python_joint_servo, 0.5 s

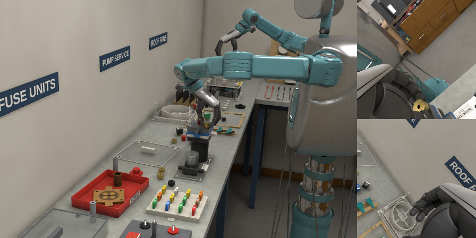R joints 79 73 -47 114 81 -82 24, 473 -339 345, 1 0 -100, 97 26 0, 36, tips 14 21 124, 24 72 125, 6 73 125. L joints 101 29 -108 75 123 -100 -135, 453 201 179, 4 -2 -100, 100 3 4, 16, tips 16 -31 124, 24 -61 125, 6 -63 126. Torso joints 329. Base. Camera 190 1695 699, 23 -92 -32, -97 -26 4
right.servo_j([1.383, 1.272, -0.828, 1.997, 1.410, -1.431, 0.411])
right.gripper.move(0.036)
right.move_thumb(0.014, 0.021, 0.124)
right.move_index(0.024, 0.072, 0.125)
right.move_middle(0.006, 0.073, 0.125)
left.servo_j([1.756, 0.502, -1.877, 1.306, 2.151, -1.748, -2.357])
left.gripper.move(0.016)
left.move_thumb(0.016, -0.031, 0.124)
left.move_index(0.024, -0.061, 0.125)
left.move_middle(0.006, -0.063, 0.126)
torso.move(0.329)
base.move(0.000, 0.000, 0.000)

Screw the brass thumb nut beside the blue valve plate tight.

right.servo_j([1.380, 1.273, -0.829, 1.996, 1.410, -1.427, 0.410])
right.move_thumb(0.015, 0.021, 0.124)
right.move_index(0.024, 0.073, 0.125)
left.servo_j([1.776, 0.441, -1.911, 1.320, 2.070, -1.807, -2.540])
left.gripper.move(0.021)
left.move_thumb(0.016, -0.028, 0.124)
left.move_index(0.024, -0.064, 0.125)
left.move_middle(0.006, -0.065, 0.125)
torso.move(0.330)
